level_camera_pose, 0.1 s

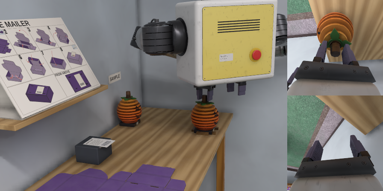R 456 406 1640, 0 100 0, -37 0 93, 79. L 284 415 1575, 0 100 0, -78 0 63, 45. Base. Camera 592, -1 24 97, 100 5 0
R614601660500600500463500593079 L571604644500600500422500563045 B500500500

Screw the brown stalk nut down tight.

L571603644500600500422500563070
